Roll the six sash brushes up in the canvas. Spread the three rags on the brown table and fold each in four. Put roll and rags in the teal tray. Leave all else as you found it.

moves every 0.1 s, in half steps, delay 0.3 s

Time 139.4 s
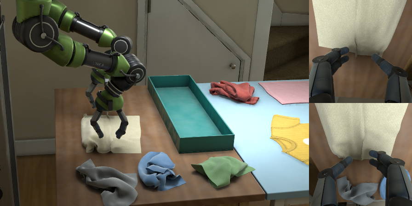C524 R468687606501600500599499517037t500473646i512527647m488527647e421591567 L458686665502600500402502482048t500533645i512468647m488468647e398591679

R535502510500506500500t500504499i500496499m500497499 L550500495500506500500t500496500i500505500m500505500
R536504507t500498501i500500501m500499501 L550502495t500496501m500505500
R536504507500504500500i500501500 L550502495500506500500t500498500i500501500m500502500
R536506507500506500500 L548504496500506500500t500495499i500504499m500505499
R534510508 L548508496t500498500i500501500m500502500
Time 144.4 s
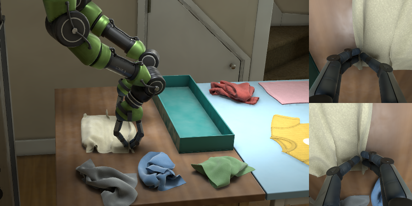C524 R482697610500600500600500508000t500492645i512507646m488509646e439590577 L479697663500600500400500491000t500506646i512491646m488491646e430588674

Rt500506500i500495500 Lt500498499i500507499m500506500
Rt500501499i500494499m500494499 Li500502499m500507499
Rt500505498i500496499m500497499 Lt500491496i500506497m500505497
Rt500510496i500492497m500493497 Lt500486494i500510496m500508496
Rt500515493i500489495m500490495 Lt500482491i500513494m500511494
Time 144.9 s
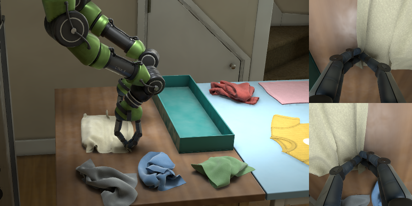C524 R482697610500600501600500508000t500493647i512505648m488507648e439590577 L479697663500600500400500491000t500506647i512493648m488495648e430588674

Rt500517492i500488494m500488495
hold
hold
R496502497 L497498499499500498500
R496496497499500498500 L497492499
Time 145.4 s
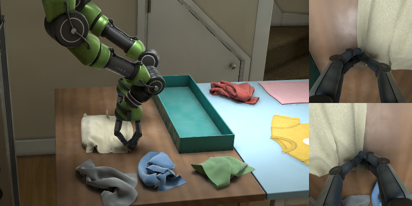C524 R482697610500600501600500508000t500493646i512504647m488506647e439590577 L479697663500600500400500491000t500505647i512493647m488494647e430588674

R495488498501500497500 L496486500500500496500
R493480499500500496500m500488494 L493480499502500495500
R491476500502500495500 L490476499502500495500
R489476497501500493500 L488476500501500493500
R490476499 L490476499501500493500
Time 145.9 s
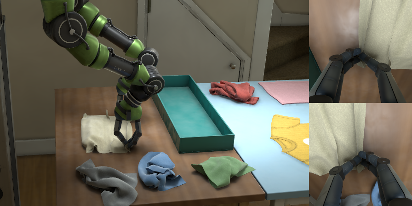C524 R482696610501600501600499508000t500493646i512504647m488506647e436591576 L479695663502600500400502491000t500505647i512493647m488494647e425589675

R490476499500500496500 L488476500501500493500
R491476500500500496500 L490476499
R487478498501500493500 L488478500502500495500
R487478498 L487478498501500493500
R487478498502500495500 L486478499501500493500
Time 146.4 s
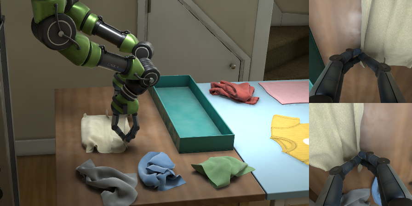C524 R480691610505600501600495508000t500493646i512504647m488506647e431591573 L477690663507600501401507491000t500505647i512493647m488494647e418590676

R487478498502500495500 L486478499501500493500
R486480499501500493500 L484478500
R486480499 L486478499502500495500
R486480499499500494500 L484480500501500493500
R487482498500500496500 L487484498
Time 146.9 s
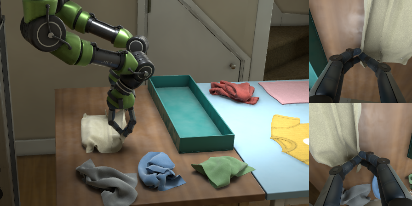C524 R477685609510599501599490508000t500493646i512504647m488506647e423591568 L474685662512599501401512491000t500505647i512493647m488494647e408591678

R489486497500500496500 L488488500
hold
hold
hold
R498500501
